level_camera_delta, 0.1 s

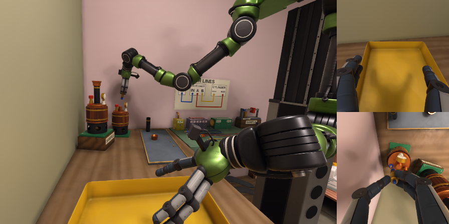R -289 77 1074, -16 99 4, 33 9 -94, 7, tips 0 -12 145, 12 11 147, -12 11 147. L 2 212 293, -81 58 -9, -9 3 100, 126, tips 0 75 145, 12 -74 147, -12 -74 147. Base. Camera 361, 1 18 98, 100 -6 0

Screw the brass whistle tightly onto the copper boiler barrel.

R470531510497497486493t500509496i500492497m500492497 L500500500 B500500500
